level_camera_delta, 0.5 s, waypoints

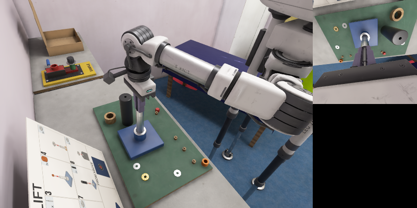R -38 409 438, 0 100 1, -56 -1 83, 12. Base. Camera 606, 3 67 74, 100 -4 0

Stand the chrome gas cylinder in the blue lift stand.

R500520500500500500488 B500500500
